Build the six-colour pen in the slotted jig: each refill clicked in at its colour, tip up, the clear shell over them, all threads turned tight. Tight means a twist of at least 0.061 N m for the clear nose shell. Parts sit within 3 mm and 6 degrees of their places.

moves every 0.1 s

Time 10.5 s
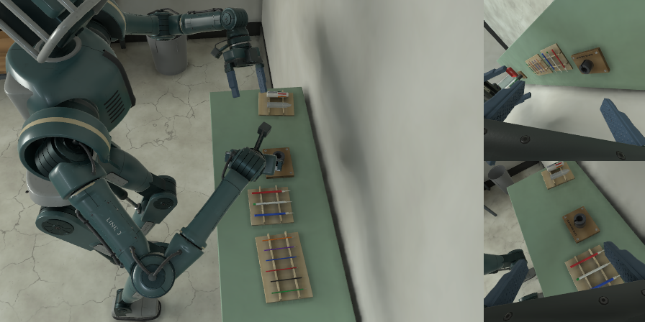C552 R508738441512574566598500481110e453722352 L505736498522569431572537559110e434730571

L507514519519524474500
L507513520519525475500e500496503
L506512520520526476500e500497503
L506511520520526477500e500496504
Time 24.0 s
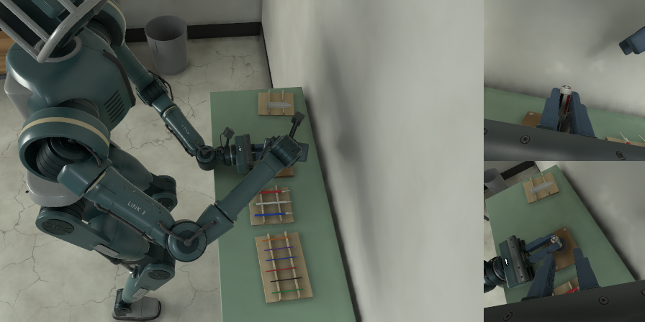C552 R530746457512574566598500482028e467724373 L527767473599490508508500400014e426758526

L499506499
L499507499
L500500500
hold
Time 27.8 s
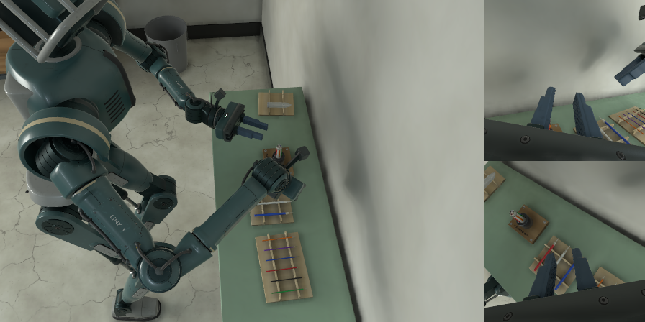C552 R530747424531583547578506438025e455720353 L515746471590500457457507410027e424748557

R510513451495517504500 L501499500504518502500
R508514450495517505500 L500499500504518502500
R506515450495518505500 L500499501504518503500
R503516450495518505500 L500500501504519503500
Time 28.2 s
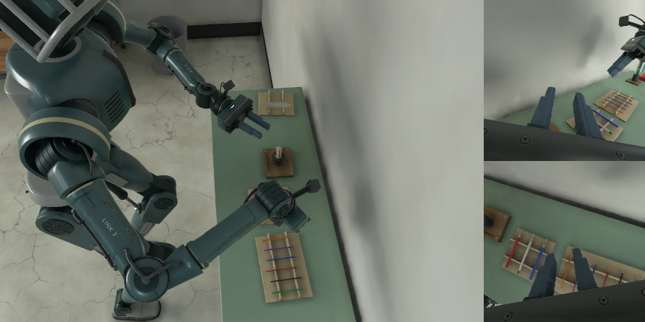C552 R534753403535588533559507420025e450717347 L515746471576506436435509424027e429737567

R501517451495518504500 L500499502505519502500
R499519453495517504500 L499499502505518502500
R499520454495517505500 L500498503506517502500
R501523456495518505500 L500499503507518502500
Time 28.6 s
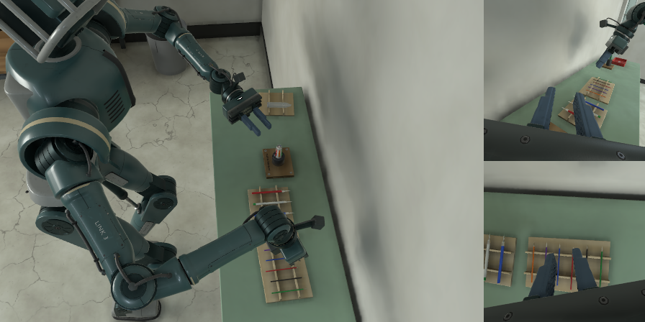C552 R534761383536592518537504407025e445716343 L514745472557513419418512444027e435725573

R503524459495518504500 L500498505507518501500
R504525468496515503500 L500498506508517502500
R505522478497511502500 L501497507509516502500
R505518488498506502500 L503496510511514502500
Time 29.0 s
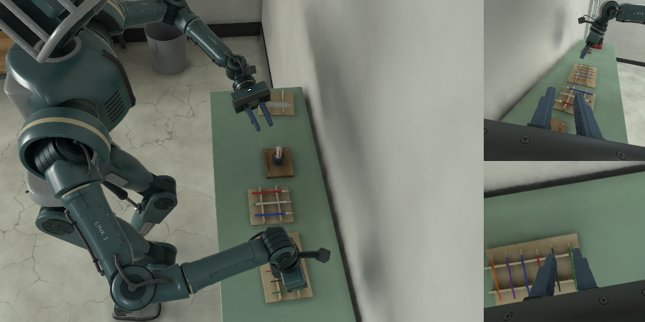C552 R535771370534594506516501401025e445717343 L515744474535524410407515468027e442714574

R504512495 L505496512514511503500
R503506499500500500500 L507495516516506504500
L509495517517501505500
L510495518516496507500
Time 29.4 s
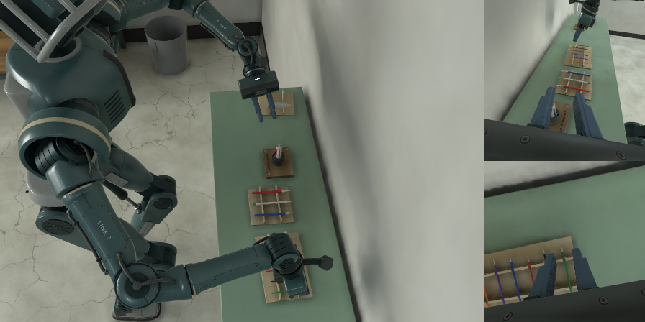C552 R537774368533594505514500401025e446719345 L517742480525542413403516480027e448699574

L511495518515493508500
L511497518515491509500
L512500517514492510500
L512506513512493512500
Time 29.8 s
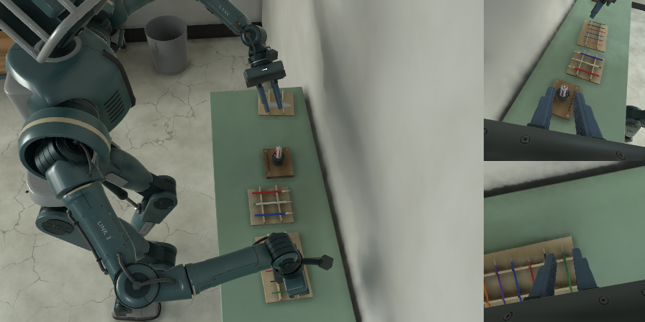C552 R537774368533594505514500401025e446719345 L522741488526565429404508472027e452684572

L510513508510494512500
L507514502507496508500
L504512499
L501507498
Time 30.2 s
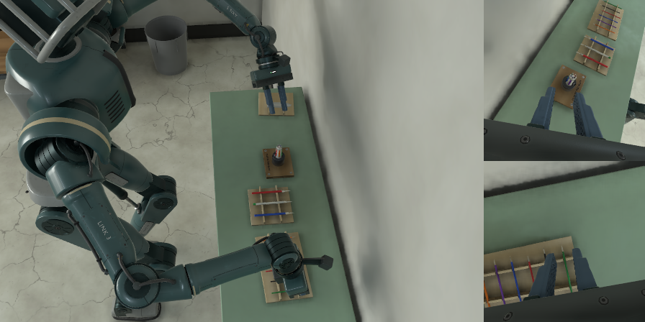C552 R537774368533594505514500401025e446719345 L525745490522575437406500467027e457681567

hold
hold
hold
R501508502500500500490
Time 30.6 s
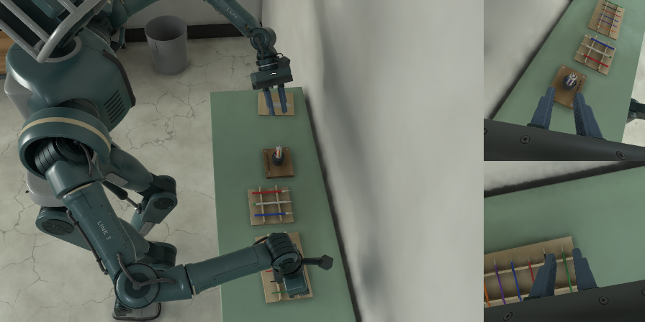C552 R537774368533594505514500401025e446719345 L525747489522575437406500467027e457682567

R503515503
R503517503
R504513501
R502509500
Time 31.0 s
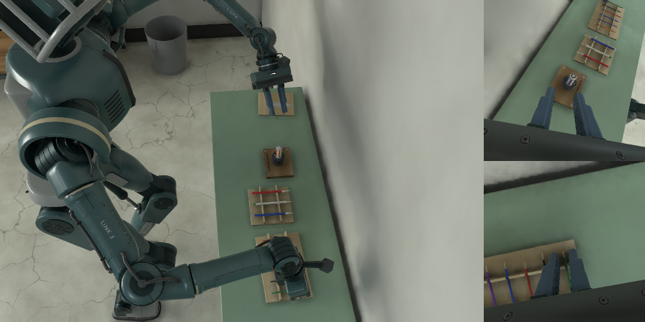C552 R538780369533594505514500401015e447721347 L525747489522575437406500467027e457682567

R502506501
R501503500
hold
hold
R500500500500500500486
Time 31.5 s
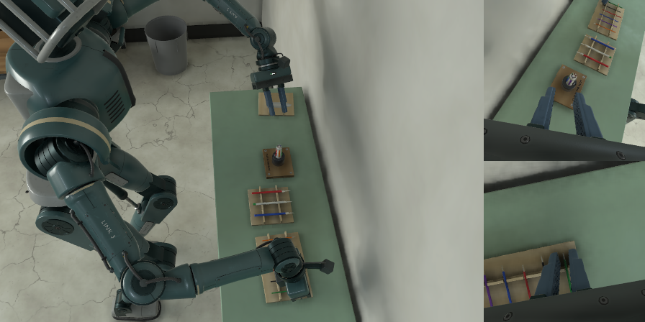C552 R538781369533594505514500401015e448722347 L525746489522575437406500467027e457682567

hold
hold
hold
hold
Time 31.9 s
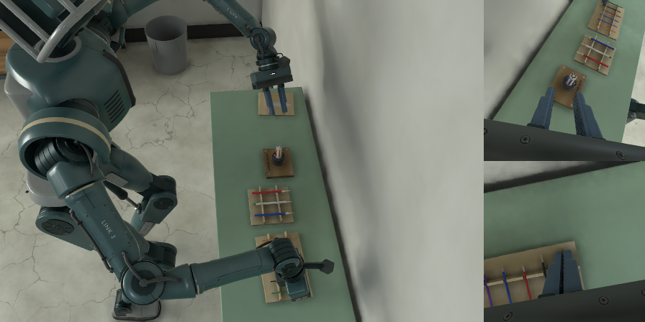C552 R538781369533594505514500401002e448722348 L525747489522575437406500467027e457682567

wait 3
R500496500
R500491501500500499500
R500481505501497494500
R500473510502494488500
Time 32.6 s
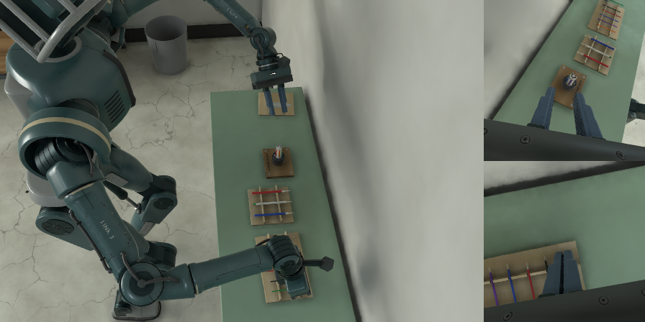C552 R539778370536593505515500401002e446720346 L525747489522575437406500467027e457682567

R499471515503491485500
R498474519504490484500
R497477522505489484500
R496479523505489485500
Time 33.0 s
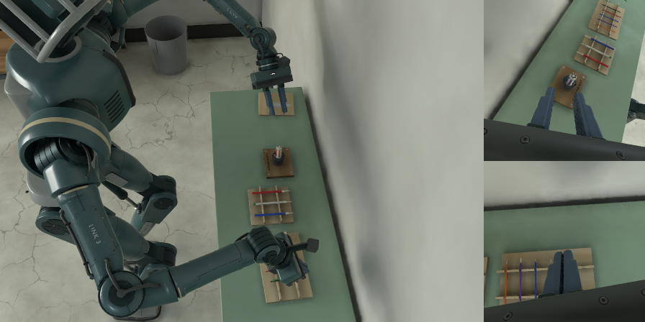C552 R538767376552584514527499404002e438717339 L525747489522575437406500467027e457682567

R496480524505488486500
R495482525506487487500
R495483525506487487500
R495483524507487488500
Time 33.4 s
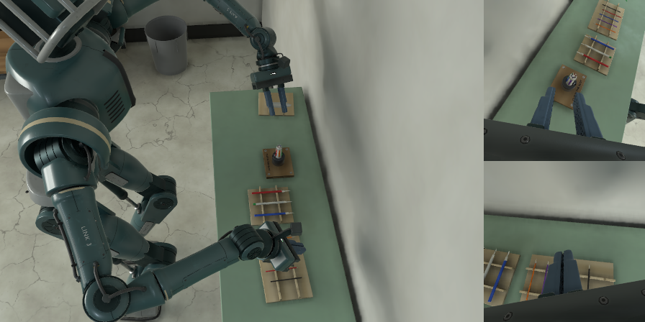C552 R536759386564570530543499410002e433715336 L525747489522575437406500467027e457682567

R495484525507486489500
R494485525508486489500
R494485526509486489500
R493485526509487489500
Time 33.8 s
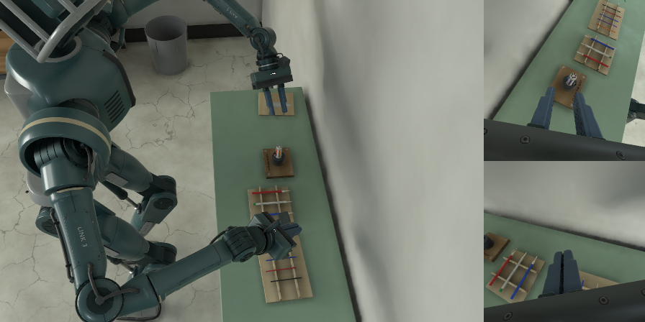C552 R533752398567553552562499421002e430714334 L525747489522575437406500467027e457682567

R493484528510488488500
R492484530511489488500
R492483531512492488500
R492483532513495487500
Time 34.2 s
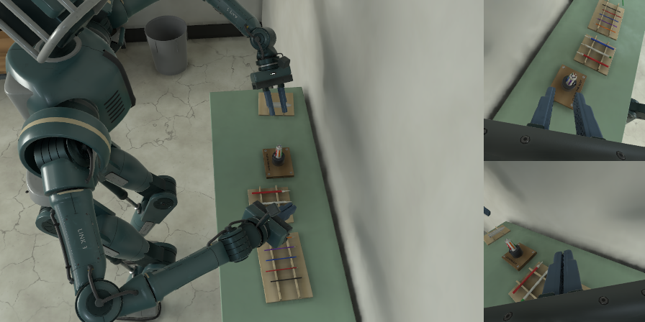C552 R530745410566533568572499431002e428720336 L525747489522575437406500467027e457682567

R492484533513500487500
R493486532513504487500
R495488528512509488500
R496490524510512489500
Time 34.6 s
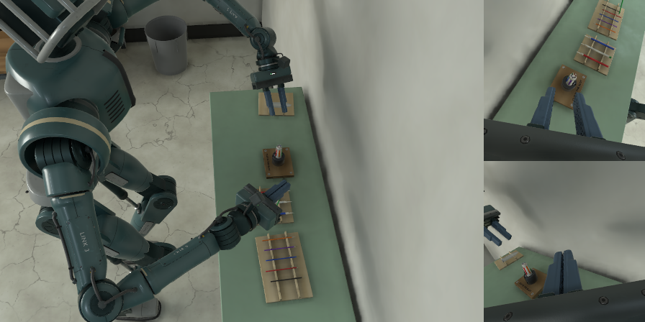C552 R527739422573508568568499427002e425732342 L525747489522575437406500467027e457682567

R496491521509514490500
R496492517507515491500
R497495515506516491500
R497496514505517491500
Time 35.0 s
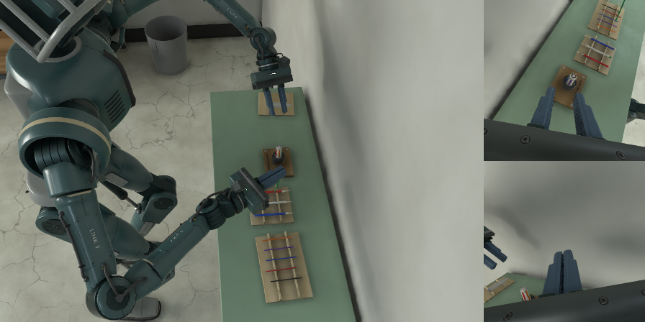C552 R526736430585490551552499414002e430732345 L525747489522575437406500467027e457682567

R497496513505517491500
R498496513504517492500
R498496512503517492500e503528534
R498497512502517491500
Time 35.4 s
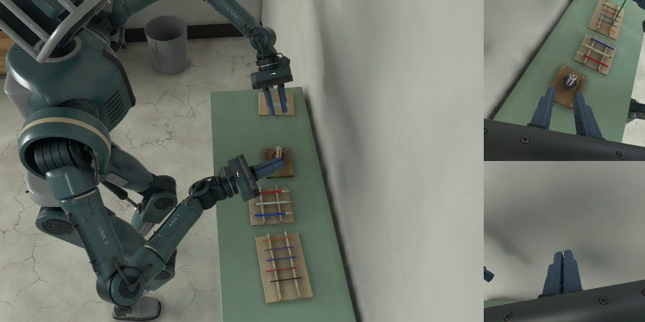C552 R525735435593479531532499405002e431745358 L525747489522575437406500467027e457682567

R497497514502516492500
R495498519502515493500
R493500533501510495500
R491502547
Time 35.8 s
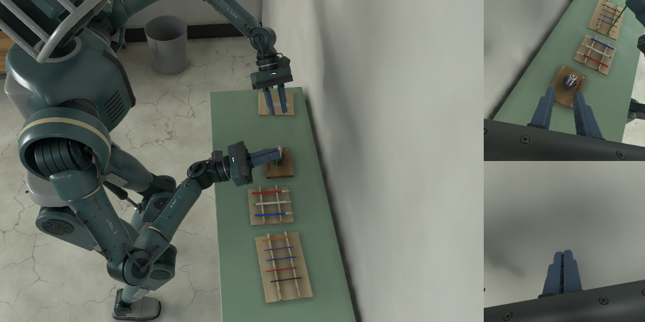C552 R522734444594467508509500400002e431755375 L525746489522575437406500467027e457682567

R494503554
R497504553
R504505544
R509506532
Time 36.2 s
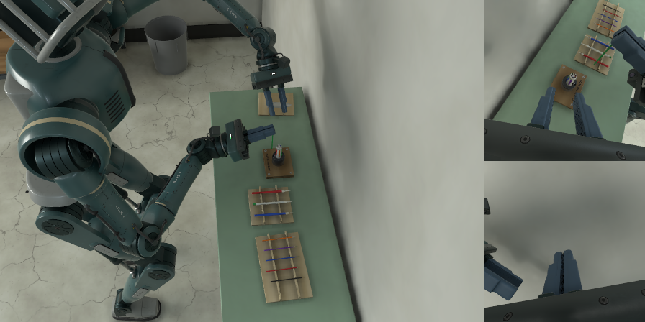C552 R521736466594467508508500400002e435758394 L525747489522575437406500467027e457682567

R511506519
R509505509
R506503503
R502501501
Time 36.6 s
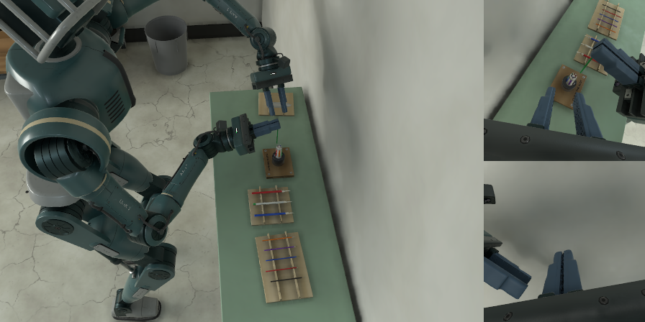C552 R525738471594467508508499400002e437758400 L525747489522575437406500467027e457682567

hold
hold
R501501500
R503502500
R504503500
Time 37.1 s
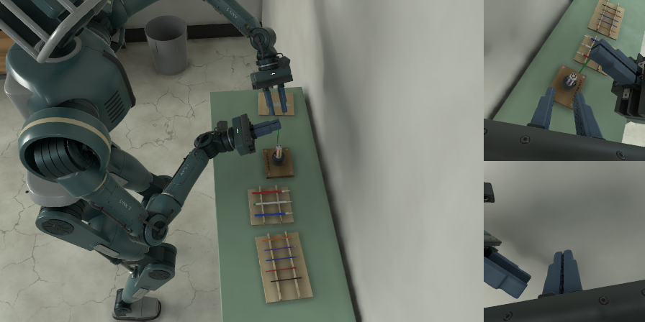C552 R526738471594467508508500400002e438758400 L525747489522575437406500467027e457682567

R504504501
R504504501
R505504501
R505504500
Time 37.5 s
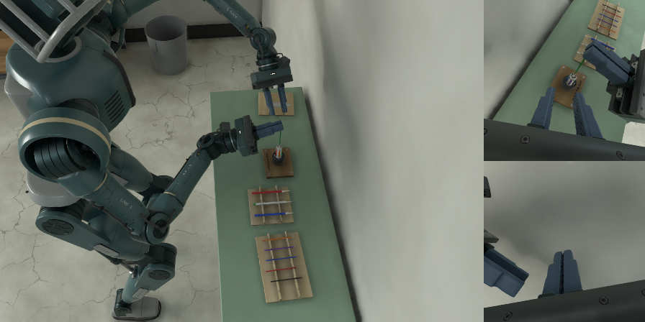C552 R527740471594467508508500400002e439757401 L525747489522575437406500467027e457682567

R503504500
R501504500
R500504500
R500505500
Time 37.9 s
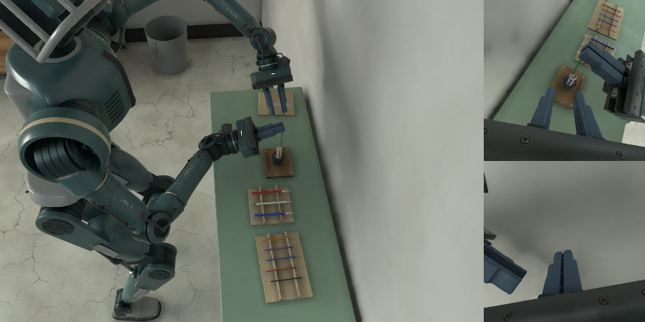C552 R528741471594467508509500400002e439757401 L525747489522575437406500467027e457682567

R500506500
R500507500
R500506500
R499506500
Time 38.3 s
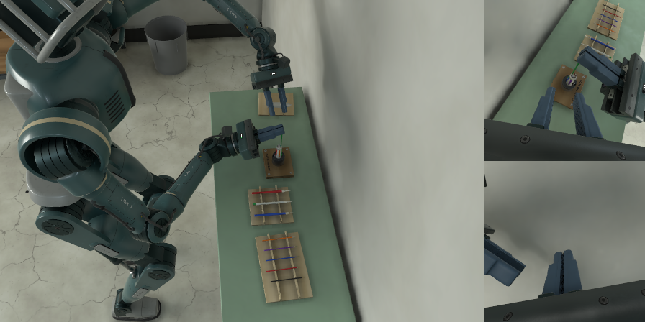C552 R528744471594467508509500400002e439757402 L525747489522575437406500467027e457682567

R500506500
R500506500500500500523
hold
hold
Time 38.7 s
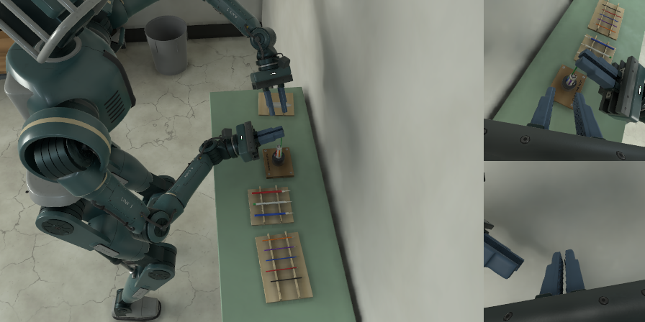C552 R528746471594467508508500400006e439757402 L525747489522575437406500467027e457682567

hold
hold
hold
hold
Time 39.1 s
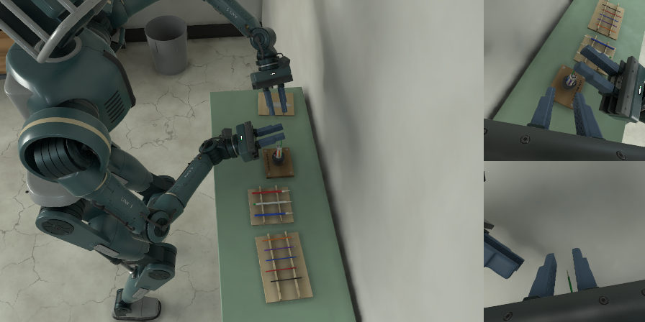C552 R528746471594467508508500400025e439757402 L525747489522575437406500467027e457682567

hold
hold
hold
hold
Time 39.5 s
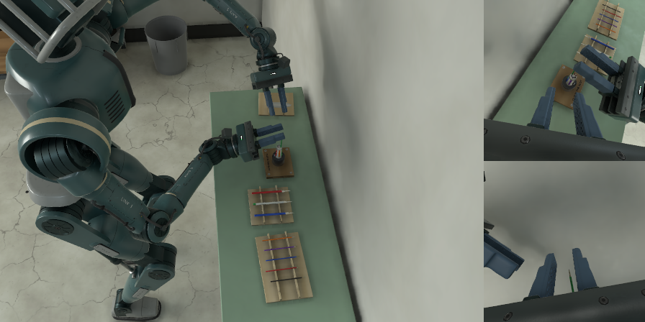C552 R528746471594467508508500400025e439757402 L525747489522575437406500467027e457682567

hold
R500500501
R499500503
R499500505
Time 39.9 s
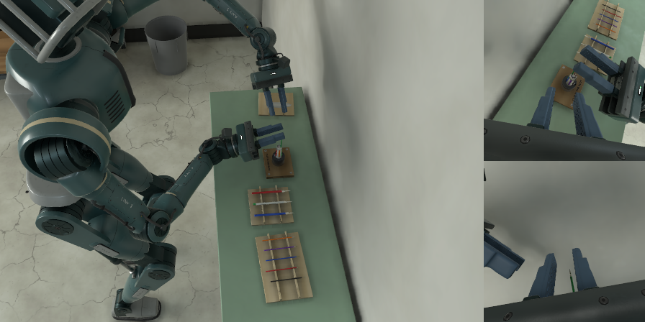C552 R528746472594467508508500400025e439757402 L525747489522575437406500467027e457682567

R499500506
R499500506
R498501505
R499503503
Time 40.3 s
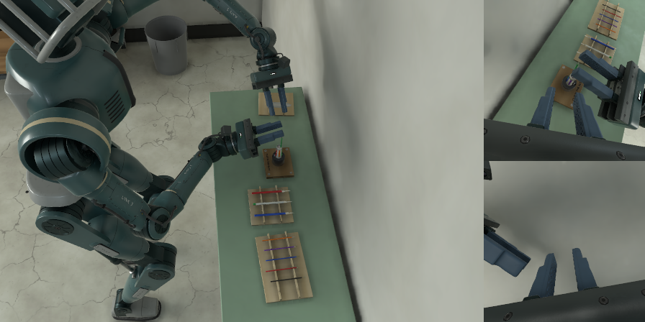C552 R528746474594467508508500400025e439757404 L525747489522575437406500467027e457682567

R500505501
R500505500
R500505500
R500505500
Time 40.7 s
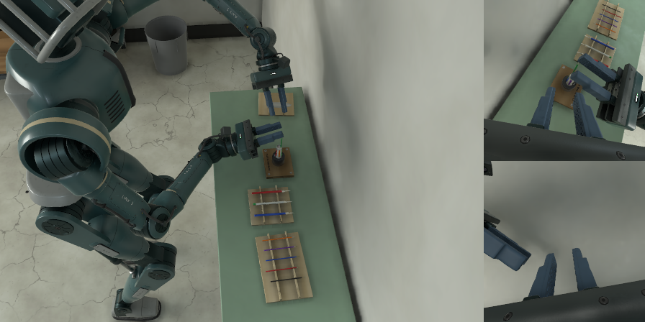C552 R527748475594467508508499400025e439757405 L525747489522575437406500467027e457682567

R500506500
R500508500
R500510500
R500512499
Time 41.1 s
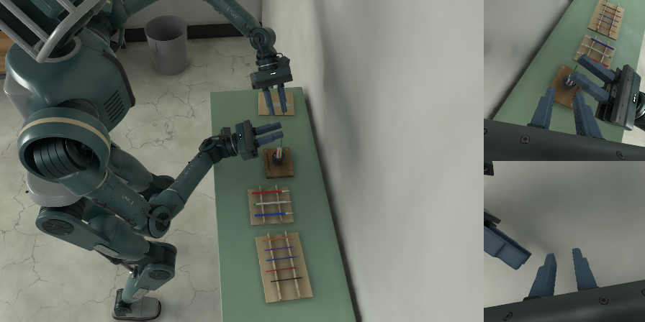C552 R527748475593465508508499400025e439757405 L525746489522575437406500467027e457682567

R500513499
R501501500500500500500
R500501500500500502500
hold
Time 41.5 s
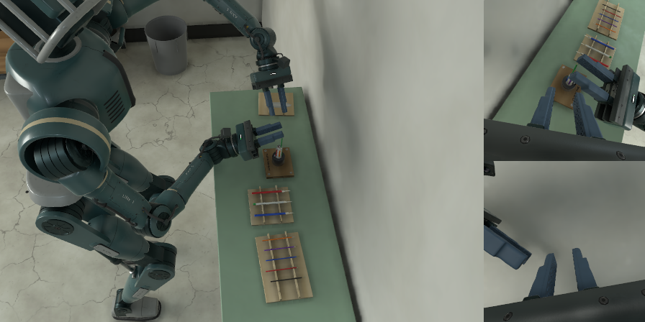C552 R528748475593464508508499400025e439757405 L525747489522575437406500467027e457682567

hold
hold
hold
R499501499500500502500
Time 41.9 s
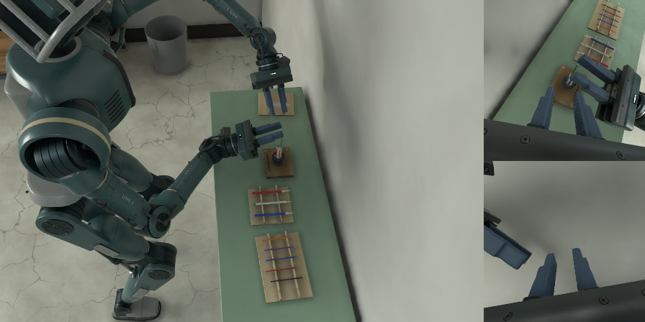C552 R527748475593465508508499400025e439757405 L525746489522575437406500467027e457682567

R489500498
R480497496500500502500
R478494490499498507500
R482491482499496512500
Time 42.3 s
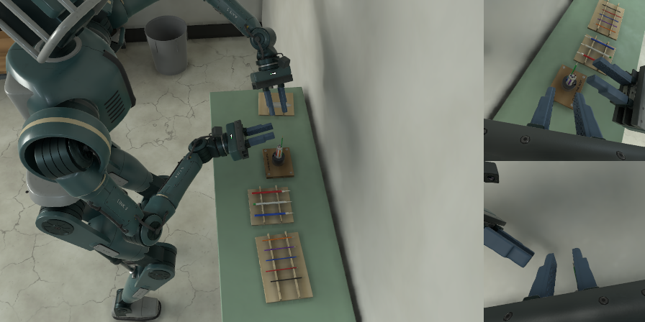C552 R520747472596473510510499401025e434759401 L525747489522575437406500467027e457682567

R489494474498494515500
R495498469497494517500
R500501465496494517500
R503503465496494517500
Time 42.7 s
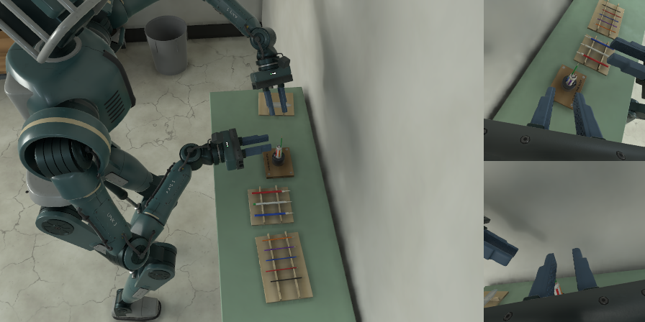C552 R518746460598494518518499402025e427759385 L525746489522575437406500467027e457682567

R505506464496495518500
R506507465496496519500
R507509464496496519500
R508510464495497518500
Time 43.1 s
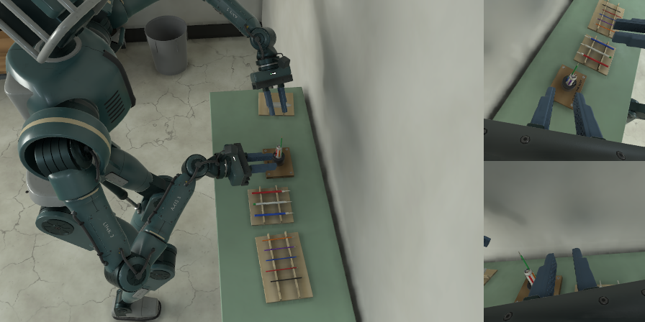C552 R521749444594524525526499403025e431752368 L525747489522575437406500467027e457682567

R508511462495498518500
R507511463495499519500
R507512462495500519500
R507512462494500519500
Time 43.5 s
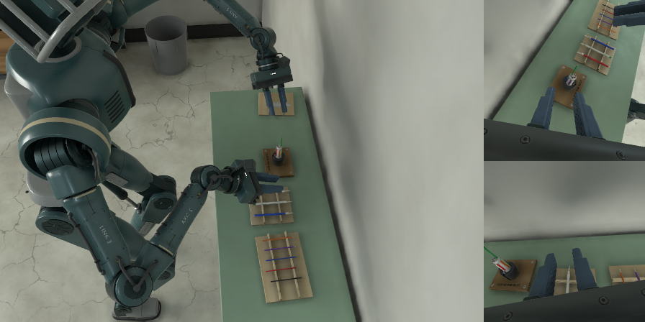C552 R524753428584549523528499404025e436739354 L525747489522575437406500467027e457682567

R507513462495501519500
R507513462495502519500
R507514463495503519500
R506514463495504519500
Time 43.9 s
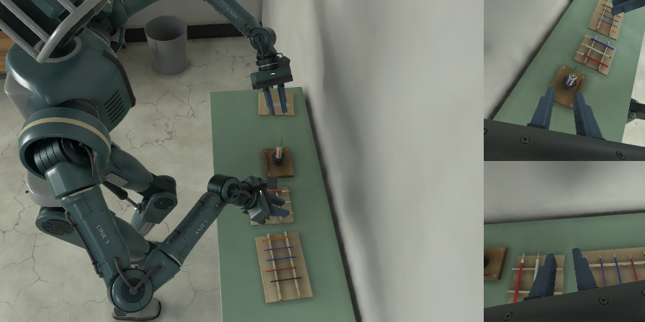C552 R527759412568572517525499403025e440728346 L525747489522575437406500467027e457682567

R506515464496505519500
R507516465496505519500
R508518466496505519500
R508519468497505518500
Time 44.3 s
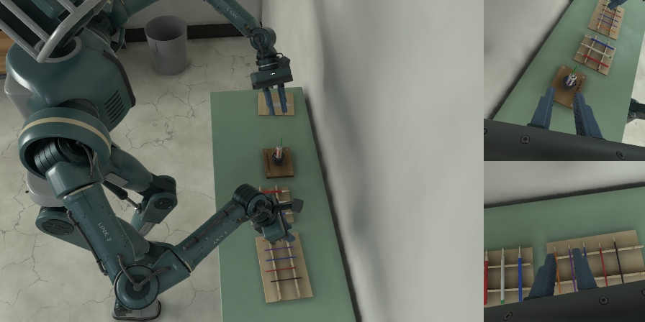C552 R529764399549586509519500402025e444723346 L525746489522575437406500467027e457682567

R508520473497505516500
R507520479498504514500
R506518488499503508500
R505514494499501503500
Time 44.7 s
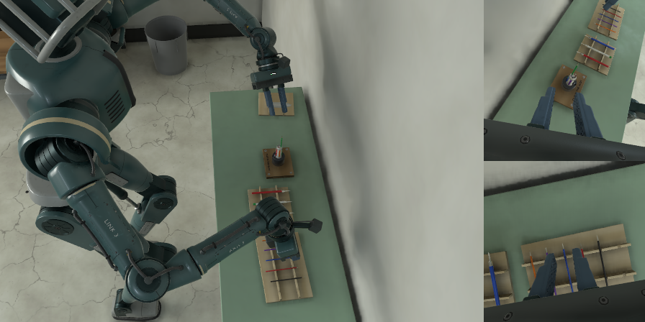C552 R533773390532595505514501401025e449723350 L525747489522575437406500467027e457682567

R503507498
R501502499
hold
hold
R502508503500500500490
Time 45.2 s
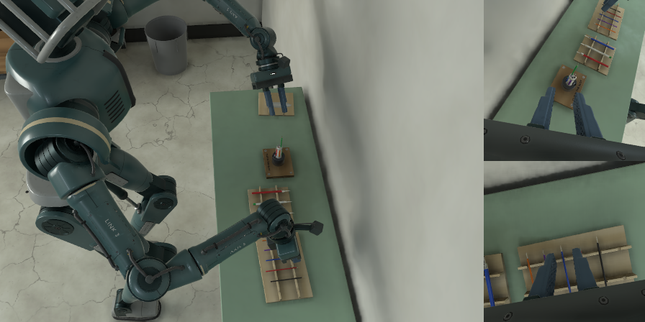C552 R533775390532595504514500401025e450723350 L525746489522575437406500467027e457682567

R503515505
R503517505
R503513502
R502509501
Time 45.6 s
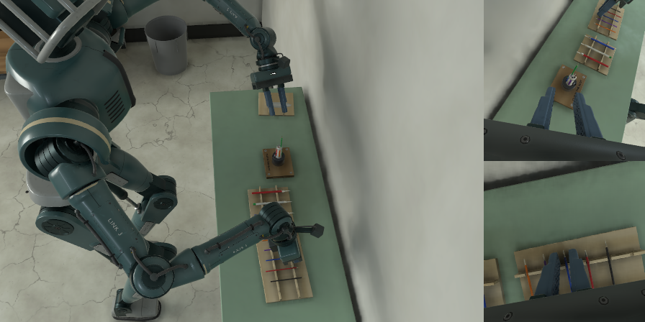C552 R534780391532595504514500401015e451726353 L525747489522575437406500467027e457682567

R502506500
hold
hold
hold
R500500500500501500485
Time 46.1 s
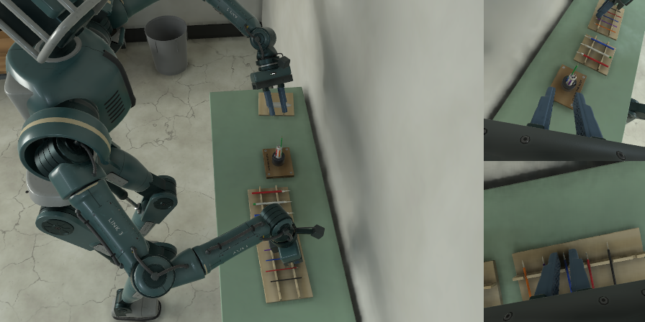C552 R535782391532595504514500401015e451726353 L525747489522575437406500467027e457682567

hold
R500500500500500500500
hold
hold
hold
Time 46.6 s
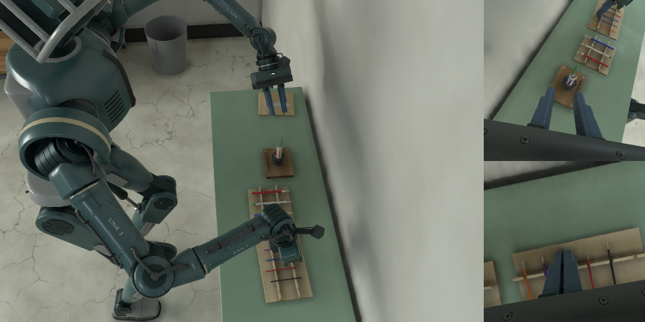C552 R535782391532595504514500401002e451726353 L525747489522575437406500467027e457682567

R500496500
R500491501500500499500
R501480505501500493500
R501471510502500487500
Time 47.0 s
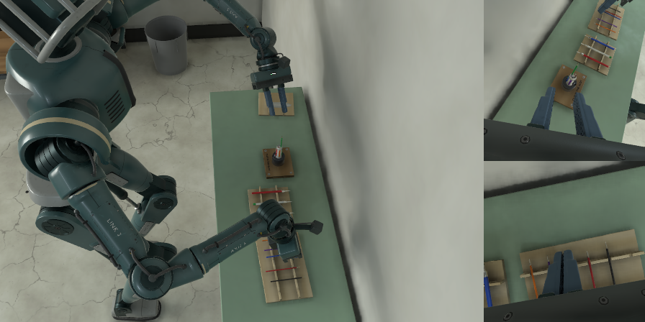C552 R535776393538592505514500401002e450725352 L525747489522575437406500467027e457682567

R499467517502500483500
R498469523502500482500e487503492
R497472528503499482500e489507497
R497475532503499481500
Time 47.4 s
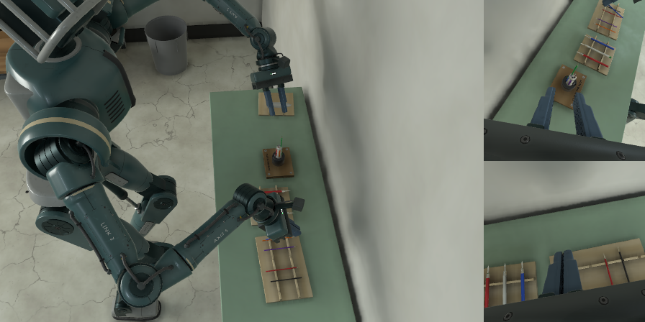C552 R534763402560579508514499401002e445726348 L525746489522575437406500467027e457682567

R496477534503499481500
R496479535503499482500
R495481535502499482500
R495483536502499481500
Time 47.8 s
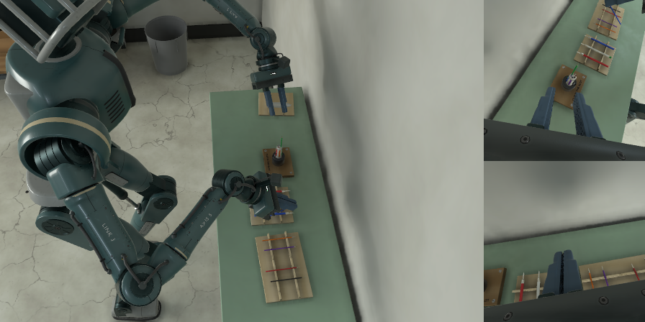C552 R532755417579560511515499401002e443731351 L525747489522575437406500467027e457682567

R493484536503499481500
R492484536503499482500
R491485536503499482500
R491485536503499481500
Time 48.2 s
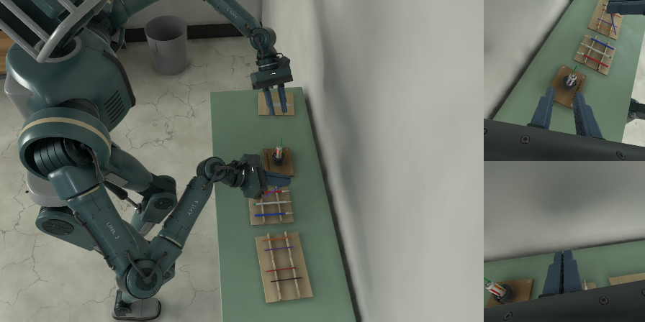C552 R529749432592537514515499401002e441740359 L525747489522575437406500467027e457682567

R489486536503500481500
R489487536503501481500
R488488536503501481500
R489489536503501481500
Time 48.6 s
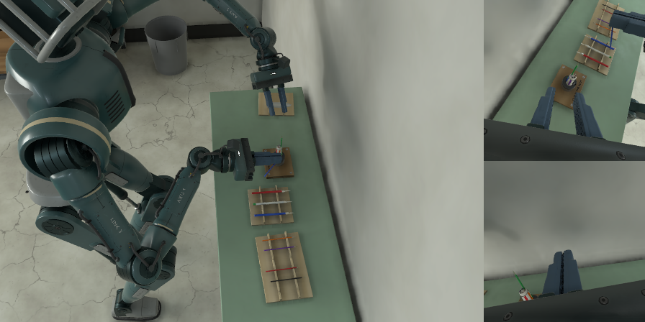C552 R524743447598511514514499401002e438750371 L525747489522575437406500467027e457682567

R489489536503501481500
R490491536502502481500
R492492536502503481500
R495494535502503482500
